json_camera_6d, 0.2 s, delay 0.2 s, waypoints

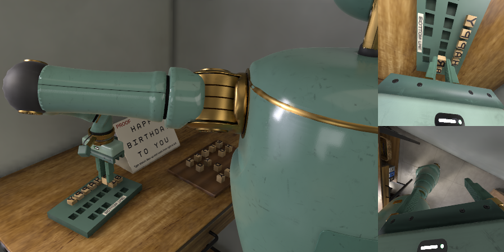R 608 -34 819, -3 89 46, 100 6 -6, 110. L -238 143 956, -3 89 46, -86 -26 44, 19. Base. Camera 643, 3 -89 -46
{"right": {"position": [0.608, -0.034, 0.819], "rotation": [0.081, -0.457, 0.886, 0.996, 0.065, -0.058], "gripper": 0.110}, "left": {"position": [-0.238, 0.143, 0.956], "rotation": [-0.508, 0.383, -0.771, -0.861, -0.256, 0.440], "gripper": 0.019}, "base": [0.000, 0.000, 0.000]}

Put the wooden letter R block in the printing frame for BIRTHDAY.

{"right": {"position": [0.609, -0.034, 0.819], "rotation": [0.081, -0.457, 0.886, 0.996, 0.065, -0.058], "gripper": 0.110}, "left": {"position": [-0.241, 0.152, 0.961], "rotation": [-0.490, 0.389, -0.780, -0.871, -0.248, 0.424], "gripper": 0.000}, "base": [0.000, 0.000, -0.001]}
